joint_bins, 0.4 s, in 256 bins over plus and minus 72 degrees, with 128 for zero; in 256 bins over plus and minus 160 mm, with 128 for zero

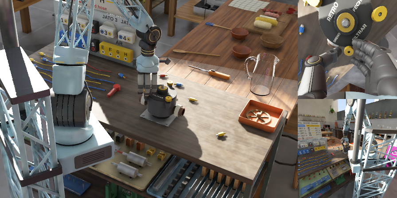R joints -58 25 -35 125 23 36 123, 510 242 973, 0 -1 -100, -45 -89 1, 37, tips 0 -28 176, 30 21 176, 0 32 179, -30 21 176. Torso joints 519. Base. Camera -321 -1158 2010, 43 71 -56, 87 -50 4

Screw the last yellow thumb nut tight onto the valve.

136 123 137 128 118 129 94 67 128 128 128 128 130 129 128 124 128 128 129 128 128 128 128 128
